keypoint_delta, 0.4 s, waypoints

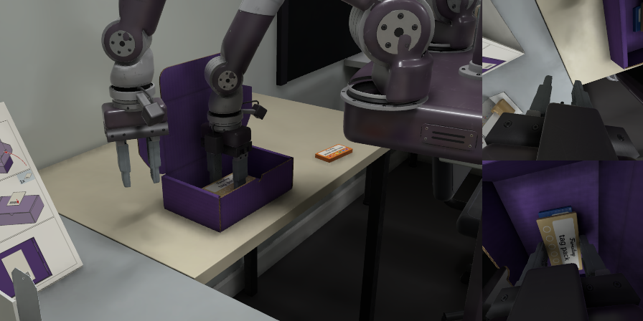R -35 505 1043, 1 100 0, -77 1 64, 55. L -170 391 833, 0 100 0, 95 0 31, 36. Base. Camera 543, -1 40 92, 100 1 0

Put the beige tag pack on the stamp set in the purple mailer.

R500501500511499490488499509 L500500500500500500500500500 B500500500
